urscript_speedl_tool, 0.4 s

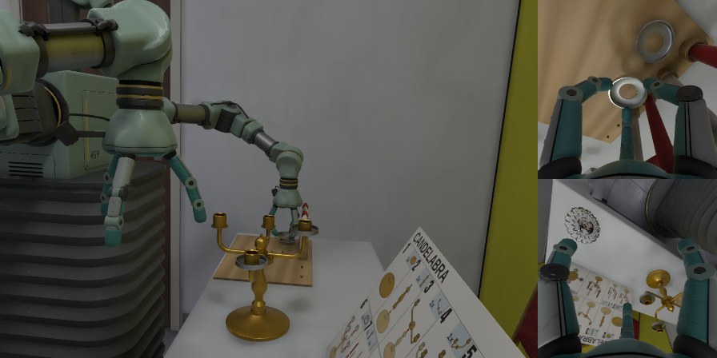R -169 155 537, 0 100 0, 10 0 99, 142, tips 0 -82 147, 71 41 147, -71 41 147. L 73 394 1260, 0 100 0, 55 0 83, 51, tips 0 34 146, 28 -16 146, -30 -18 146. Base. Camera 464, 1 17 99, 100 -4 0

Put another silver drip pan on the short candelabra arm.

speedl(in_tool([0.000, 0.000, 0.000, 0.00, 0.00, 0.00]), a=5) # right
rq_move(0) # right
set_thumb([0.000, 0.000, 0.000]) # right
set_index([0.000, 0.000, 0.000]) # right
set_middle([0.000, 0.000, 0.000]) # right
speedl(in_tool([-0.039, -0.168, -0.149, -0.06, 0.10, 0.07]), a=5) # left
rq_move(190) # left
set_thumb([0.000, 0.000, 0.000]) # left
set_index([0.000, 0.000, 0.000]) # left
set_middle([-0.003, 0.003, 0.001]) # left
set_base([0.000, 0.000, 0.000])
